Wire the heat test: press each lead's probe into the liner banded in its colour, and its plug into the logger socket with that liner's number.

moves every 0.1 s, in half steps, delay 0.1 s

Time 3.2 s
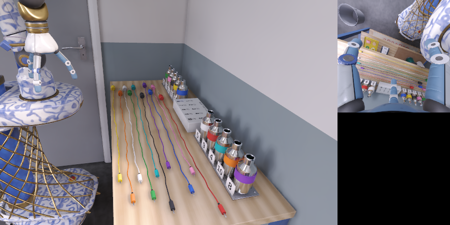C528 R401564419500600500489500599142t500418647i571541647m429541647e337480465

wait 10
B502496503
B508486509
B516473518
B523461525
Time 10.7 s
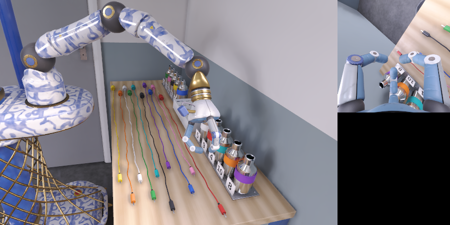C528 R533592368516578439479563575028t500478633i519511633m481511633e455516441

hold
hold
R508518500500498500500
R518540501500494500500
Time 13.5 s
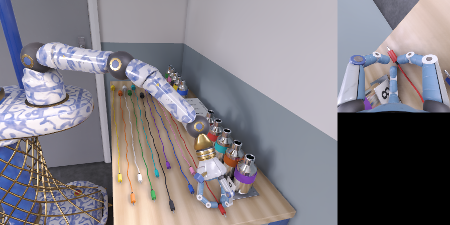C528 R547635359532578446460563567019t500482633i516507632m485508633e462551426

Rt500504500i495499500
Rt500504500i495499500m505498500
Rt500505499i495499500m505498500
Rt500500499i499501500m501501500
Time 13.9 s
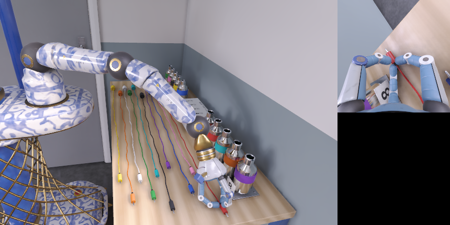C528 R547636359533578446460563567010t500486633i512505633m489505633e462551426

Rt500503498i496499497m504499497
Rt500504498i494498496m506498496
hold
hold
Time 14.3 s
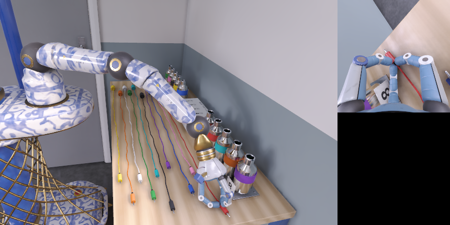C528 R547636359533578446460563567007t500488631i510505632m490505632e462551426

hold
R498494499
R498480501t500501500
R498460508t500501500i495498497m506497496
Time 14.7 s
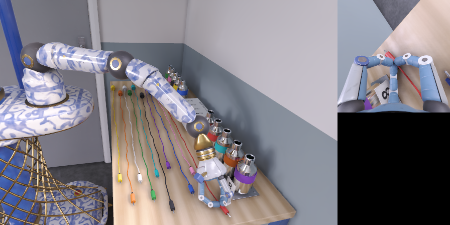C528 R547635359532578446460563567005t500490631i510505632m490505633e462550426

R495446517t500501500i495498497
R488438536506504500500t500500501i497499498m503499498
R477434554515510500500i496499498
R464440579525518499500i495499498m504499498e482408537
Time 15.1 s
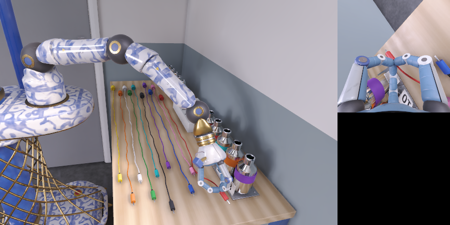C528 R545623365532579448462561570003t500491631i509504632m491503632e461538430

R454450602535526499500t500501500i494498497m505499497
R451456613540528498500t500502499m506498496
R450456615542528499500t500503499i493497496m507498496
R452458616542528499500t500503498i492497495m508497495
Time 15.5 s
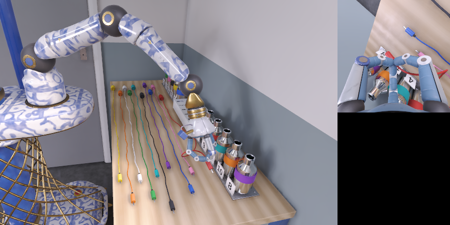C528 R535612388527590464478542588002t500492631i509503632m491503632e455518437

R456462617542528497500
R463466623544528497500
R469472624544528499500
R478478627544528497500
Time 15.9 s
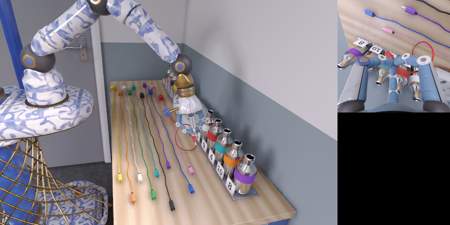C528 R526605414525596488499513599002t500492630i509503632m491503632e446502440

R486482629544528497500e479474509
R494488629544528497500e487484511
R502494631544528497500
R506498630544528497500
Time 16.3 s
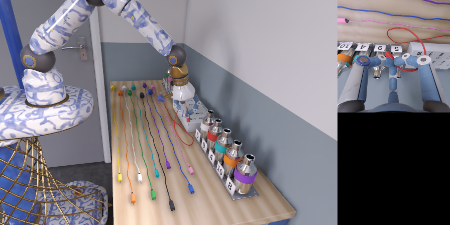C528 R524601443528595513520481596002t500492630i509503632m491503632e441496442

R508500631542528497500
R513500630542528497500
R514504624540526496500
R518516596536524495500
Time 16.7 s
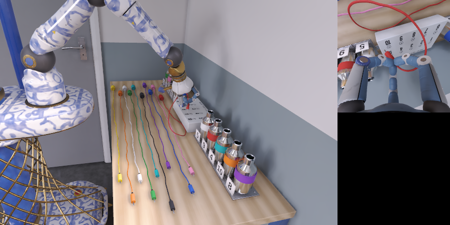C528 R526601472535587535538453580002t500492630i509503632m491503632e441496443

R524528566532520496500
R526534536525514499500
R521532514517510498500
R514518504509506498500
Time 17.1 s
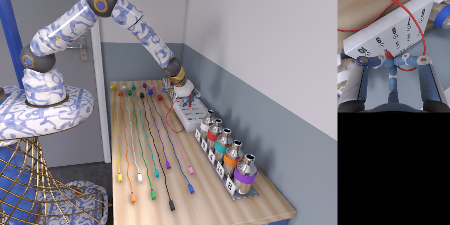C528 R531607485542578546546438563002t500492630i509503632m491503632e447503438

hold
Rt500501500i494498496m506498496
hold
hold
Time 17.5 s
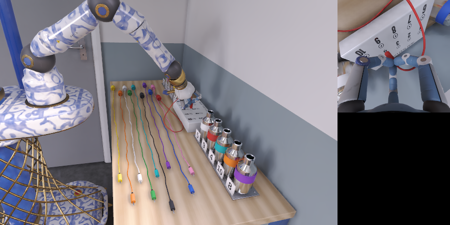C528 R532609485543577547547436561002t500492630i509503632m491503632e448506436

Ri494498497
hold
hold
R501504498502500501500
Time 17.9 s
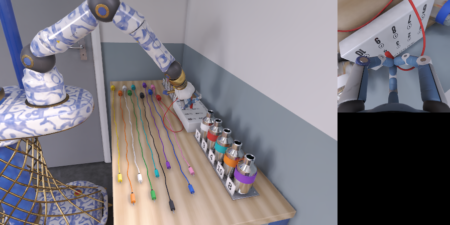C528 R532609485543577547547436561002t500492631i509503633m491503632e448506435

R502508499501500502500
R502508499501500502500
R502508501501500502500
R502508499501500504500
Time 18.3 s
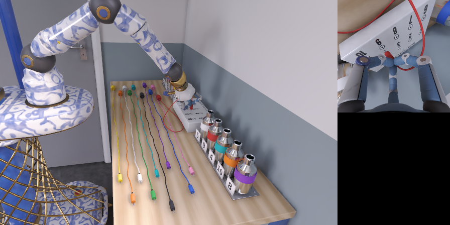C528 R533610485542577548548436560002t500492631i509503633m491503632e449508435

R502508499501500504500
R500508500501500502500
R501508498501500502500
R502508499
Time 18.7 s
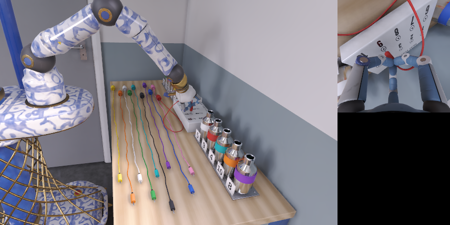C528 R533612485540578549549437560002t500492631i509503633m491503632e450509436

R502510501
R500510500
R498508499
R498510499
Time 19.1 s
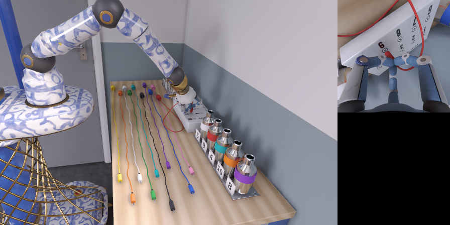C528 R533614485539578549550437560002t500492631i509503633m491503632e451511436

R500512500t500502499i493497495m508497495
R500510500i492497495
Rt500503499m509496495
hold
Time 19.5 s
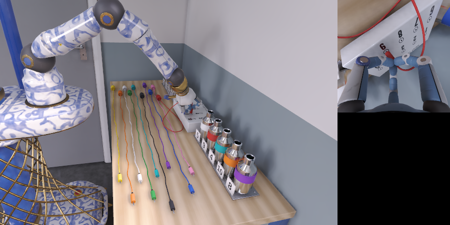C528 R533615485539578549550437560002t500493630i508504633m491504633e452512435

hold
R499514502i491496494m509496494
R499522502
R500528500
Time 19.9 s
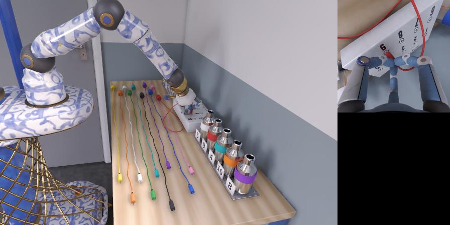C528 R533616485540577549549437560001t500494630i508505633m491505633e452512435

R500532500
R500526500
R502522501
R501508502e501498513
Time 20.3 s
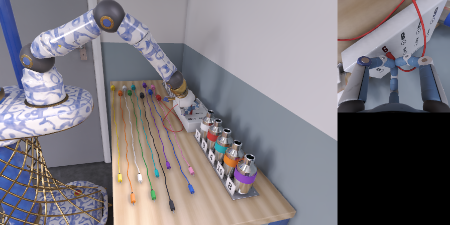C528 R533618484540577550549436560002t500495629i509507632m491507632e453514434

R501496502
R501494502
hold
hold
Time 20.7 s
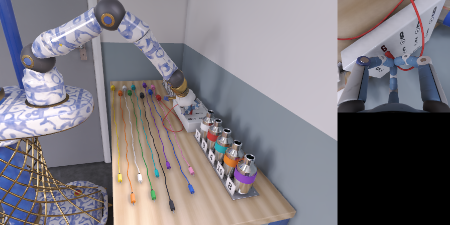C528 R533617485539578549550437560001t500493631i509504633m492504633e452513436

hold
Rt500502499i492497495m508497495
R500498500t500498500i497500497m503500497
Rt500493502i503503499m497503499
Rt500491502i505504500m495504500
Ri506505500m494505500
hold
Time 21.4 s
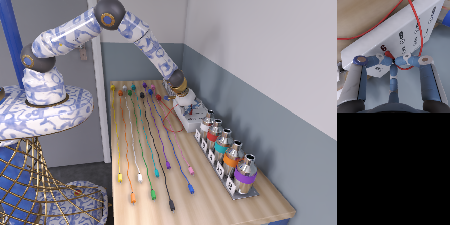C528 R533617485539578549550437560011t500486632i511506632m489506632e452512436

Ri502501500m498501500
hold
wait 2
R497488495t500494500i505503500m495503500
R491470487
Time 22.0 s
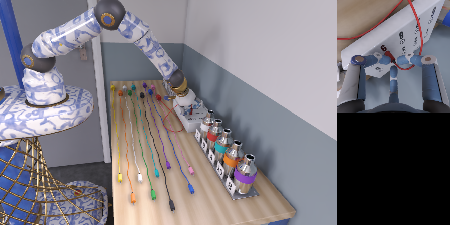C528 R533617485539578549550437560017t500484633i514508632m486508632e452512436

R483454487501502502500
R473448493501504504500t500493500i507504500m493504500
R465456505503514513500t500492500i507505500m493504500
R461472521504526524500i506504500
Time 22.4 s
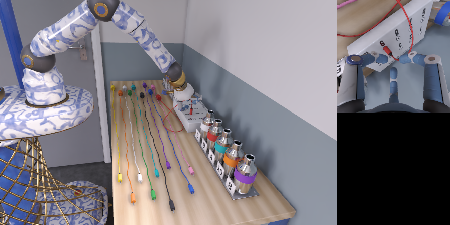C528 R529608482539578549552437559030t500477633i520511632m480511632e447504436

R457488536506532533500m496502500
R453496545507536535500
R452498547507538535500
R452498547505538536500
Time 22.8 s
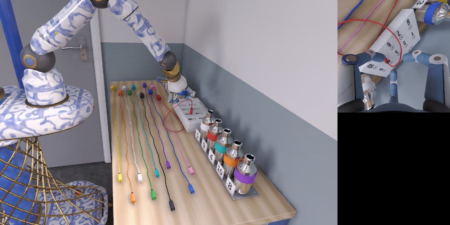C528 R520604489532583545576449541043t500470633i525515633m474515632e442497448

R452498549505536536500
R453500552507538537500
R457500551507538535500
R461502554507538535500
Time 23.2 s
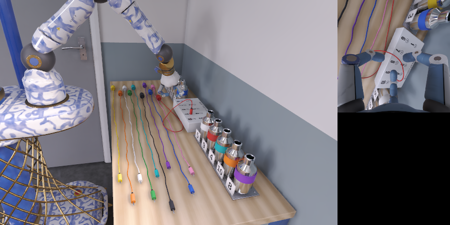C528 R509604500521589541595471513044t500470633i526515633m474515632e437494462

R464504557507538537500
R468506556507536537500
R472506559507538535500
R478506560507538535500
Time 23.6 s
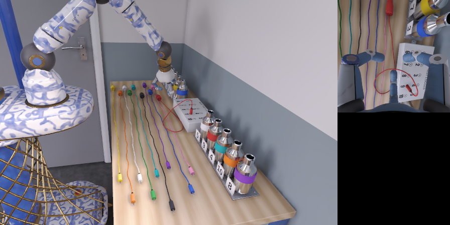C528 R500605512508591542599498484044t500470633i526515633m474515632e435495471

R479510563507538535500
R485512564507538535500
R485514564507538535500
R485516562507538535500
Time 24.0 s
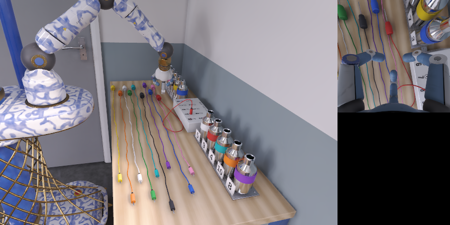C528 R496607526497589545587525457044t500470633i526515633m474515632e437501479

R487522555508538533500
R490530545508538533500
R490540537509538536500
R493552527509538536500
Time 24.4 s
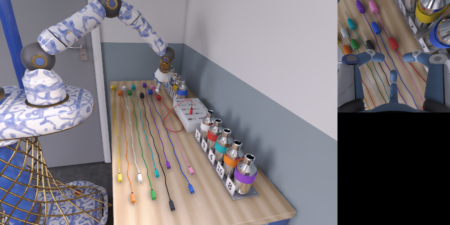C528 R493612539488584552561548437044t500470633i526515633m474515632e440509484

R497554518508534531500e525548507
R497550510505530526500
R498540506505522520500
R499526502503514511500
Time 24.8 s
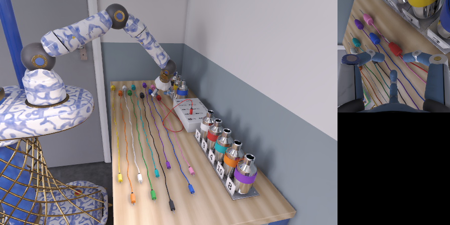C528 R491623544482578560530563428044t500470633i526515633m474515632e446519486

R498514501502508507500
R498504499501504502500
hold
hold
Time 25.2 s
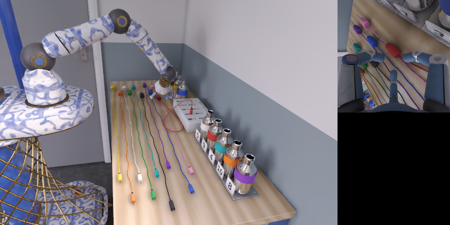C528 R491627544482575563520566427044t500470633i526515633m474515632e448522486

R500500500
R500504508
R499510518
R498516524500498500500
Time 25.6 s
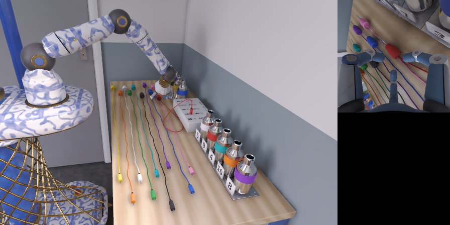C528 R491627546482575563520566427044t500470633i526515633m474515632e448523486

R495520526
R496520524
R495520517
R496518514
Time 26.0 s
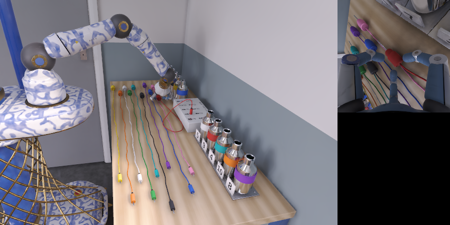C528 R490632551481575563521566427044t500470633i526515633m474515632e449527489

R495518511
R497512510
R499506504
hold
